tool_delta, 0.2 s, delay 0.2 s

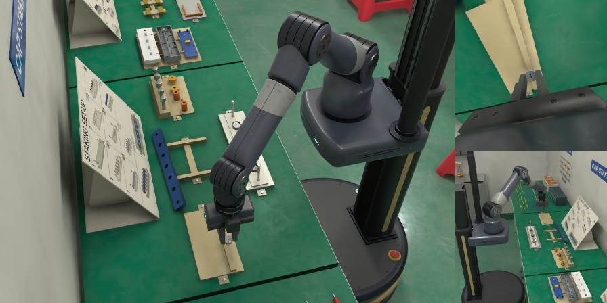R 1 1064 761, -1 100 -1, 97 1 26, 20. Base. Camera 1925, 0 71 71, 100 0 0

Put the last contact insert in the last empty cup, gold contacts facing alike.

R534520453500499464480 B500500500
